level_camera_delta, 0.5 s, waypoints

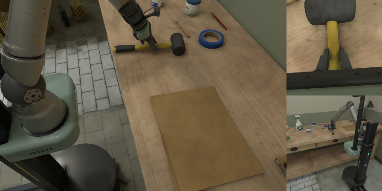R 42 592 748, 50 87 2, 3 0 -100, 23. Base. Camera 1494, -1 78 62, 100 2 0

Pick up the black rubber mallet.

R511491501500499501489
